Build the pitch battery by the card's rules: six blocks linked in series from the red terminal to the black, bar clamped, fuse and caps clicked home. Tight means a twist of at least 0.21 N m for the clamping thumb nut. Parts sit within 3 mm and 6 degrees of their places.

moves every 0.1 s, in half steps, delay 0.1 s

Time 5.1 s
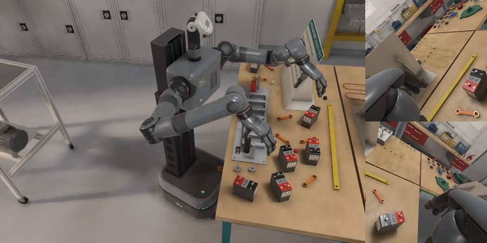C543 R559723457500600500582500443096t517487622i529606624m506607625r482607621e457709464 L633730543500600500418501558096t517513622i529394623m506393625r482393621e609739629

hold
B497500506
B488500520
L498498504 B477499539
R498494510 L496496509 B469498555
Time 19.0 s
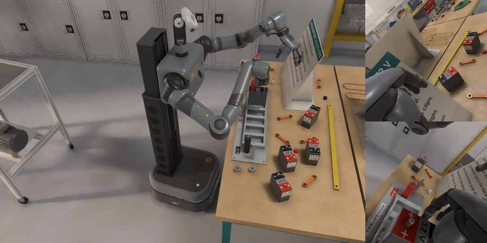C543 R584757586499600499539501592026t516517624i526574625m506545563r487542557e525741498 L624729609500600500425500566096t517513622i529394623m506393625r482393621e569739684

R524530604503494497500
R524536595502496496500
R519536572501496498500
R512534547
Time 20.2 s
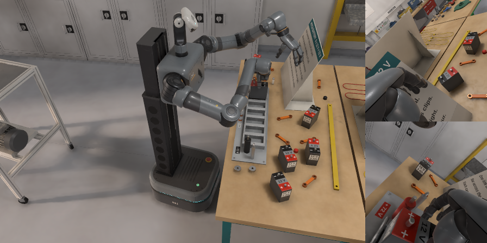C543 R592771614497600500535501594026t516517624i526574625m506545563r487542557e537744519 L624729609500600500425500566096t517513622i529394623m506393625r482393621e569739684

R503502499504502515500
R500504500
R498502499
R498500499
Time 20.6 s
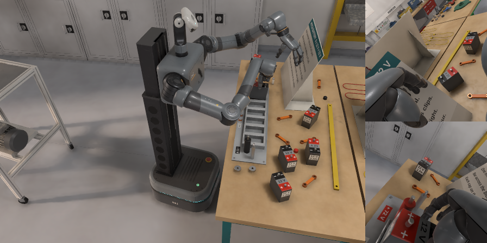C543 R593772614487599503536502593026t516517624i526574625m506545563r487542557e537744521 L624729609500600500425500566096t517513622i529394623m506393625r482393621e569739684

R498500499500500496500
R497498501497500488500t508534490r500501499
R496494500495500481500
R494494499495498481500
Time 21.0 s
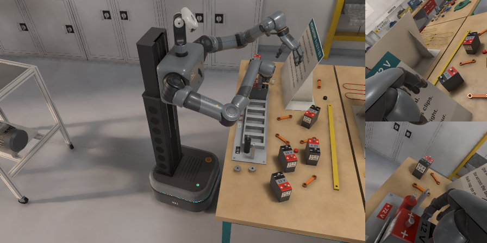C543 R593774614491600502536501593026t516517624i526574625m506545563r486543557e537745520 L624729609500600500425500566096t517513622i529394623m506393625r482393621e569739684

R496496500497500486500
R497502501
R497506501500500500500
R496508500
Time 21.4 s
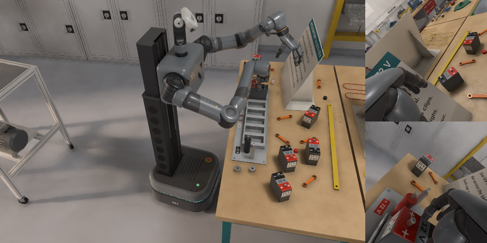C543 R592775614501600500536500593026t517517624i526574625m506545563r486543556e536746518 L624729609500600500425500566096t517513622i529394623m506393625r482393621e569739684

R496508500
R496510500
R496510500
R496506500
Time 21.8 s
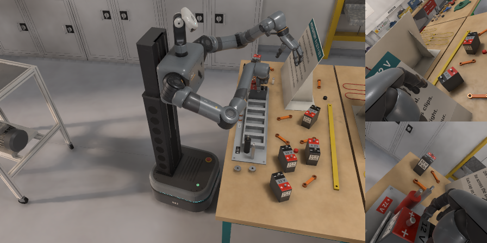C543 R592778614501600500536500593026t517517624i526574625m506545563r486543556e535747518 L624729609500600500425500566096t517513622i529394623m506393625r482393621e569739684

R497502501
R500500500
R500500500
hold
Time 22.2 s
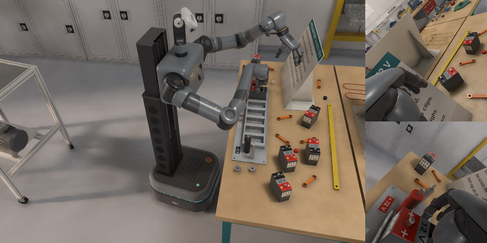C543 R591780614501600500536500593026t517517624i526574625m506545563r486543556e534748518 L624729609500600500425500566096t517513622i529394623m506393625r482393621e569739684

Rt505534490
R500506500t504526494i498474492
R500504500t501509499i499491499
Rt501500500i500501500
Rt501499500i500501500
R500502500t501499500i500502500
R500500500t500499500i500502500
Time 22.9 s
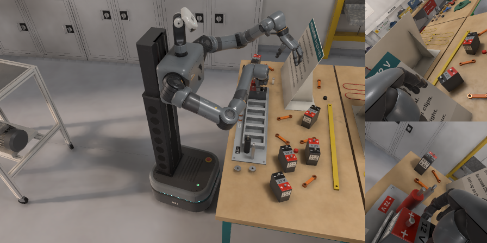C543 R591780614501600500536500593029t517515624i526575625m506545563r486543556e534748518 L624728609500600500425500566096t517513622i529394623m506393625r482393621e569739685

R500494500t500495500i500505500m500500502r500499502
R500476500t500492500i501508500m500499505r500499505
R500456496500502500500t500495500i501505500m500500506r500499505
R509450475501510498500t499499500m500500506r500499505
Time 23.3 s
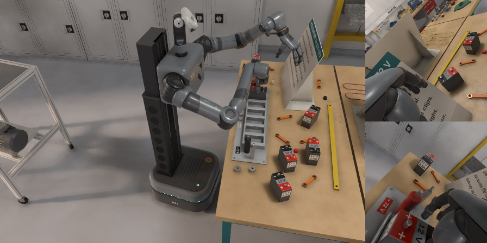C543 R592777614501600500536500593039t517508624i527582625m506544567r487542560e535747518 L624729609500600500425500566096t517513622i529394623m506393625r482393621e569739685

R520452450499518497500m500500505r500499505e496476465
R532460416498530495500t500502500m500499505r500499504
R540470393497542492500r500499503
R546482380495546491500
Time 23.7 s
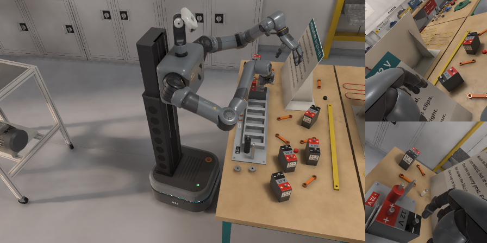C543 R596768604503600499548499588038t517509624i527583625m506544573r487541565e534743511 L624729610500600500425500566096t517513622i529394623m506393625r482393621e569739684

R548486381493546490500
R548492381492546492500 L500500500
R549496384492546492500
R549498382492546492500
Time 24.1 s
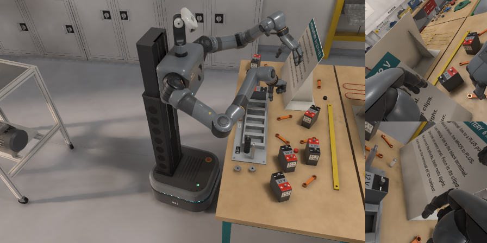C543 R607765575509599492578498563037t517509624i527583625m506544575r487540566e527742500 L624729609500600500425500566096t517513622i529394623m506393625r482393621e569739684

R548500381492546494500
R548502381489546495500
R549504382489546495500
R549504382489546495500
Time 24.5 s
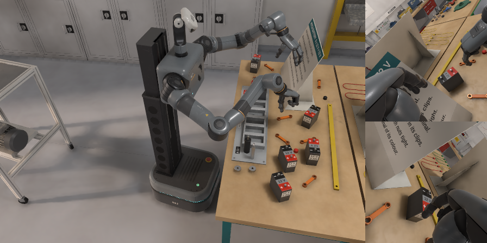C543 R616765552509598484593498537037t517509624i527583625m506544575r487540566e523741494 L624728609500600500425500566096t517513622i529394623m506393625r482393621e569739684

R549506382489546495500e503484497
R549510382488546497500
R549512382488546497500
R550516385490544498500
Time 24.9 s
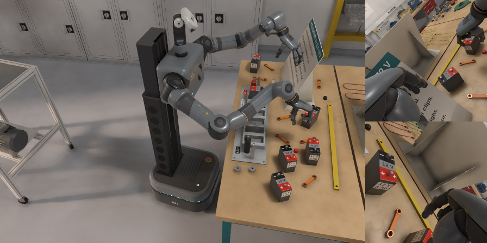C543 R628767523502596473600497499037t517509624i527583625m506544575r487540566e523738494 L624728609500600500425500566096t517513622i529394623m506393625r482393621e569739684

R548518390489542500500
R539522410489534500500
R527524438492524499500
R516514468496512498500
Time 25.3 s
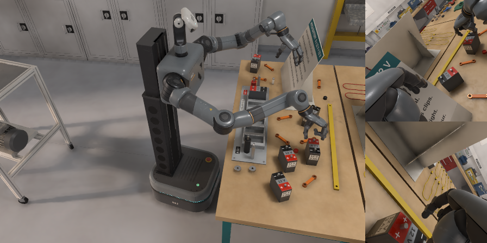C543 R637771501494594467596496471037t517509624i527583625m506544575r487540566e529736500 L624729609500600500425500566096t517513622i529394623m506393625r482393621e569739684

R506506492498504499500
hold
hold
R498508504
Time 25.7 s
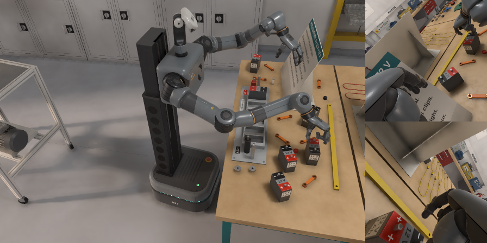C543 R638772498493594467594496468037t517509624i527583625m506544575r487540566e530736502 L624728609500600500425500566096t517513622i529394623m506393625r482393621e569739684

R496518505
R496524505
R497526503
R497528503
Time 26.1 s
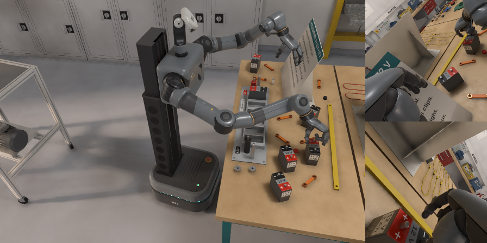C543 R638776499493594466595495468037t517509624i527583625m506544575r487540566e530738502 L624729609500600500425500566096t517513622i529394623m506393625r482393621e569739684

R497528501
R497526501
R500522500e500502500
R500512500
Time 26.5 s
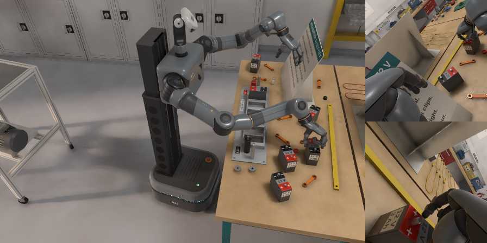C543 R637782499493594466595495468037t517509624i527583625m506544575r487540566e529741502 L624729609500600500425500566096t517513622i529394623m506393625r482393621e569739684

hold
hold
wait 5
R498500499t500503500i500495500
R498502499t500509500i499489500
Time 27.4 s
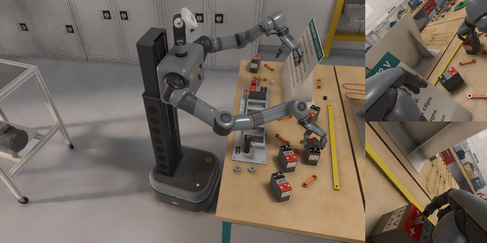C543 R637783499493594466595495468037t517509624i527583625m506544575r487540566e529740502 L624729609500600500425500566096t517513622i529394623m506393625r482393621e569739684

Rt500510500i499489500
Rt500509500i500495500
Rt500497499i500497499
Rt501509498i499486497m500500499r500500499
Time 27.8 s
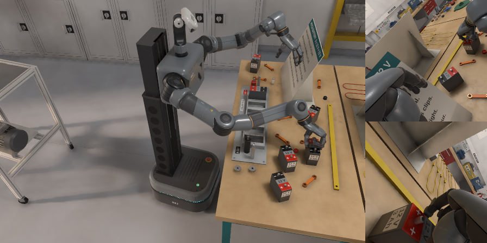C543 R637783499493594466595495468027t517517624i526577626m506544575r487540566e529741502 L624729609500600500425500566096t517513622i529394623m506393625r482393621e569739684

Rt502522495i498474492m500500497r500500497
R499496502t502531492i497467489
R499478502t503530492m500500497r500500497
R496458505500496500500t504532492i497467489m500500497r500500497
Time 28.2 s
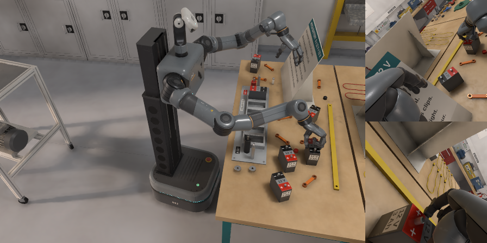C543 R637783499493594467595496468025t515517623i526574625m506544572r487540564e529741502 L624729609500600500425500566096t517513622i529394623m506393625r482393621e569739684

R484440521500486500500m500500497r500500497
R468432547500476500500t505533491i497469489m500500497r500500497
R450442574500464500500
R439452589500454500500m500500497r500501497
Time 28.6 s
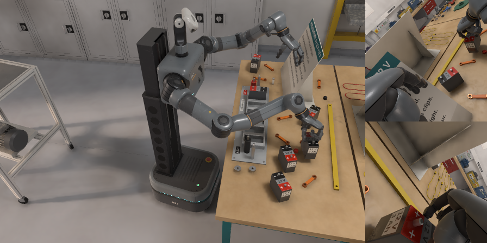C543 R634775504496594466597496477025t515516624i526573625m506544569r487540560e526739497 L624729609500600500425500566096t517513622i529394623m506393625r482393621e569739684

R432462595500448500500e456500457
R432466595502446501500t506533491m500500497e460496463
R432470597502446501500r500501499e467496470
R431474599502446501500e473496477
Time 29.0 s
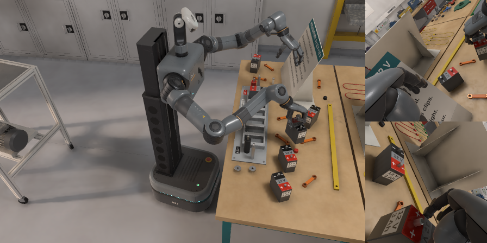C543 R620768525510594467598496518025t515516624i526573625m506544565r487541557e517739488 L624729609500600500425500566096t517513622i529394623m506393625r482393621e569739684

R433476599502448501500m500501499r500501499e478496481 L497498503
R433478597502448501500e482496486
R432482597502446501500e489498491
R432484597502446501500e493498495
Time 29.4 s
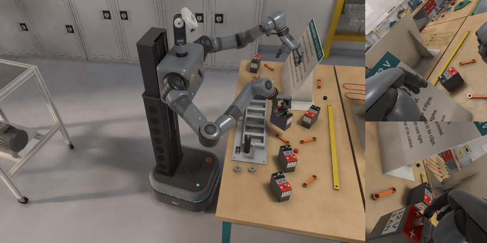C543 R606764546522594474584496554026t515516624i526573625m506545564r486542556e512739484 L624729609500600500425500566096t517513622i529394623m506393625r482393621e569739684

R431488599502446501500e500498500
R433492597500446500500e505496502
R434502596502446501500
R437510590502450501500
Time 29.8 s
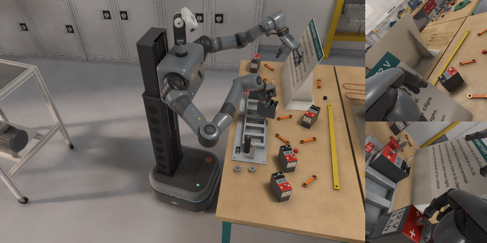C543 R592764566530594484556496583026t515516624i526573625m506545564r486542556e511739484 L624729609500600500425500566096t517513622i529394623m506393625r482393621e569739685

R453522569502462501500
R470526544502476501500
R484516521502488501500
hold
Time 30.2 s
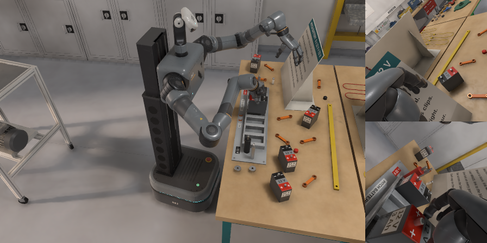C543 R584769579533594492535496593026t516516624i526573625m506545564r486542556e513742486 L624729610500600500425500566096t517513622i529394623m506393625r482393621e569739685

hold
hold
hold
R504498502500502509500
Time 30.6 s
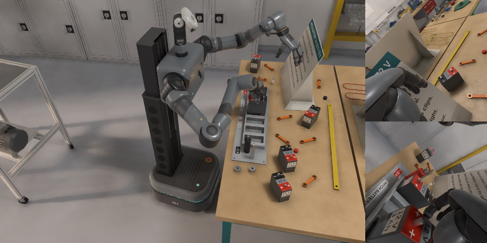C543 R583770579533594493534495594026t516516624i526573625m506545564r486542556e513743486 L624729609500600500425500566096t517513622i529394623m506393625r482393621e569739685

R507500503503506519500
R505502502503504519500
R501502503503502514500
R498504499503500508500
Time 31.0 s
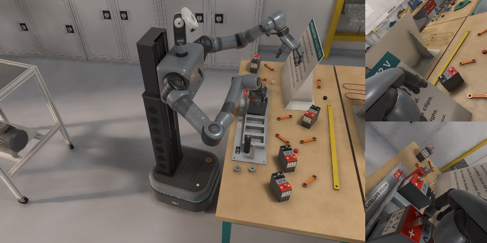C543 R584772580522597494536498593026t515516624i526573625m506545564r486542556e515742488 L624729609500600500425500566096t517513622i529394623m506393625r482393621e569739685

R498502499t507533491
R498502499501500498500
R497500501498500495500
R495498502497500488500
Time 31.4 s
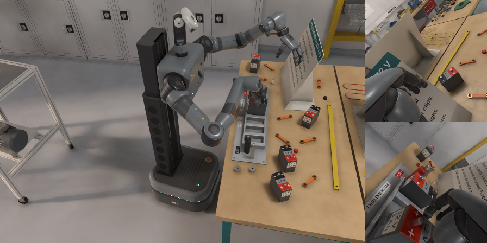C543 R584774580521598495536497593026t516516624i526573625m506545564r486542556e515743488 L624729609500600500425500566096t517513622i529394623m506393625r482393621e569739685

R495496502495500481500
R493498501495500481500
R493498501497500486500
R495502502
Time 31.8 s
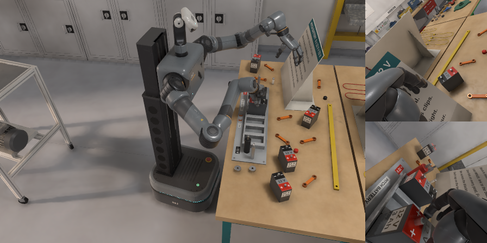C543 R584775580531595492536496593026t517516624i526573625m506545564r486542556e513745487 L624729609500600500425500566096t517513622i529394623m506393625r482393621e569739685

R497504501500500500500
R495508502
R493510501
R492510503
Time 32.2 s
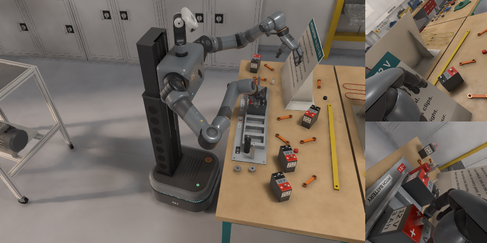C543 R584778580533594492536496593026t517516624i526573625m506545564r486542556e512746487 L624729609500600500425500566096t517513622i529394623m506393625r482393621e569739685

R495508502
R495506502
R497502501
R497498501
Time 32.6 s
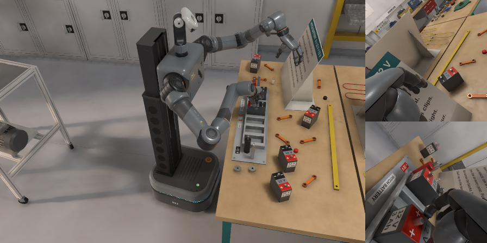C543 R583781580533594492536495593026t516516624i526573625m506545564r486542556e511748487 L624729609500600500425500566096t517513622i529394623m506393625r482393621e569739685

hold
hold
R497494501
hold
hold
hold
R497494501
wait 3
Rt505532492i497470490
R498500499t503516498i499485497
R498502499t500499500i500500501
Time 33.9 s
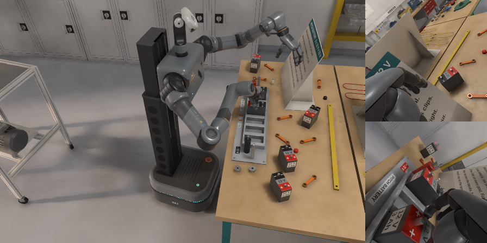C543 R583781580533594492536495593026t516516624i526573625m506545564r486542556e511748487 L624729609500600500425500566096t517513622i529394623m506393625r482393621e569739685

Ri500501500
Rt500499500i500501500
Rt500499500i500501499
Rt500497500i500503500
Rt501492499i501509499m500499505r500499504
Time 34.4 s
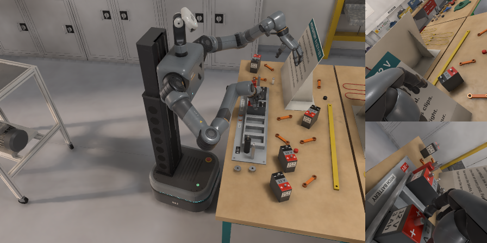C543 R583781580533594492536495593031t516513624i526576625m506545564r486542556e511748487 L624729609500600500425500566096t517513622i529394623m506393625r482393621e569739685

Rt501495500i501508500m500500506r500499505
Rt501498500i501504500m500500506r500499505
Rt500501500m500500506r500499506
Ri500499500m500499505r500499505
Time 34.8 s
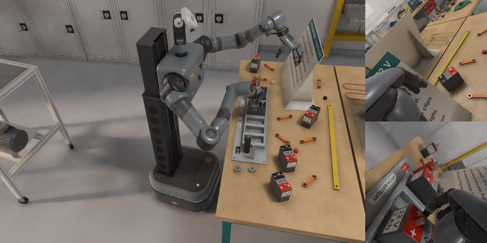C543 R583781580533594492536495593040t517508624i527584625m506544569r487541561e511748487 L624729609500600500425500566096t517513622i529394623m506393625r482393621e569739685

R500498500
Rr500500502
R500496500
R500484500
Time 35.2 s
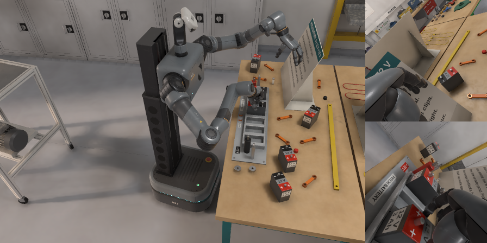C543 R583781580533594492536495593038t517509623i527583625m506543574r487540566e511748487 L624729609500600500425500566096t517513622i529394623m506393625r482393621e569739685

R500464500
R504450486500506500500
R509446465500514500500
R516452433500526500500
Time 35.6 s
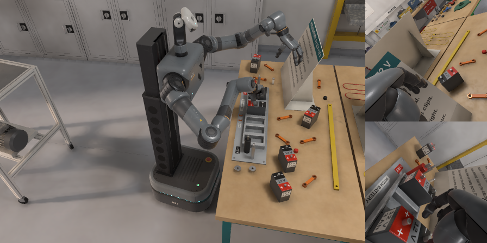C543 R584773578533594491539495592038t517509623i527583625m506543574r487540567e512745486 L624729610500600500425500566096t517513622i529394623m506393625r482393621e569739685

R524464401500538500500
R529476384500544500500
R531484378499546502500
R531490378499548502500
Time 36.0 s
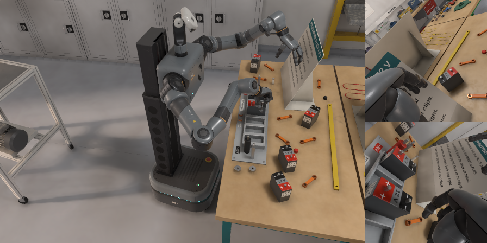C543 R589766556529594482563495578038t517509623i527583625m506543574r487540567e504741480 L624728609500600500425500566096t517513622i529394623m506393625r482393621e569739685

R531496378500548500500
R534500377500548500500
R532504377498548499500
R532506377498548499500
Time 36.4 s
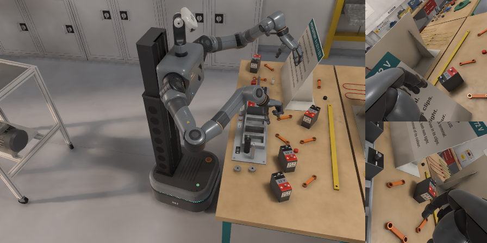C543 R595765530520594474586496551038t517509623i527583625m506543574r487540567e496738476 L624728609500600500425500566096t517513622i529394623m506393625r482393621e569739685

R531510378498546499500
R531512378500546500500e495496498
R531516378500546500500e504494500
R528522396498540499500
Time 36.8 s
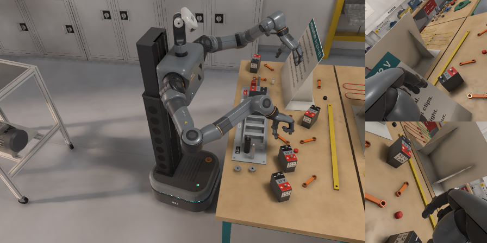C543 R602768503510594469598496518038t517509623i527583625m506543574r487540567e493738475 L624728609500600500425500566096t517513622i529394623m506393625r482393621e569739685

R519528426498530499500
R511522459498516499500
R505510485498506499500
R501502498
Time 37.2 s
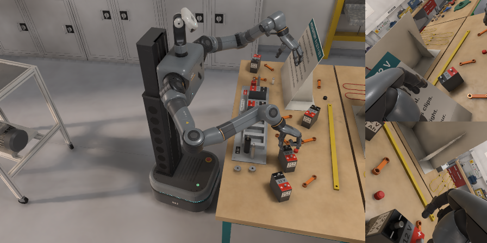C543 R605772489504594467600496500038t517509623i527583625m506543574r487540567e494739475 L624729609500600500425500566096t517513622i529394623m506393625r482393621e569739684

hold
hold
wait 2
R501500503
hold
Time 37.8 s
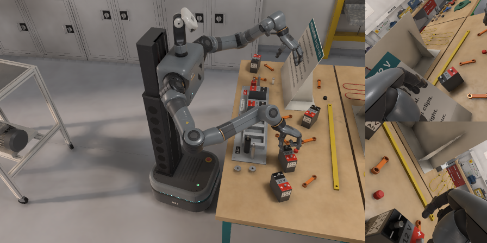C543 R605772489504594466600496499038t517509623i527583625m506543574r487540567e494739475 L624728609500600500425500566096t517513622i529394623m506393625r482393621e569739684

hold
hold
R499508502
R498516504
R498522504500498500500
